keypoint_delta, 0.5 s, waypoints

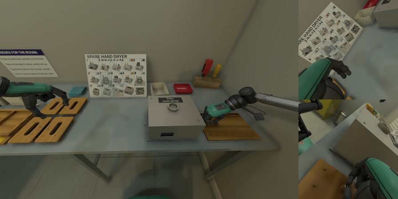R 326 464 328, -7 100 0, -100 -7 -2, 0, tips 18 35 106, 19 55 108, 7 44 70, -10 40 62, -21 39 56. L -370 285 269, 0 100 0, -46 0 -89, 64, tips 15 -8 125, 23 -86 126, 6 -87 126, -10 -41 66, -21 -39 60. Base. Camera 483, 0 66 75, 100 0 0

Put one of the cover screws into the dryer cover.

R500487500t501503499i500496498m500501496r500501497l500501498 L500500500498500496502500504t500501500i500500500m500500500r500500500l501500500 B500500500
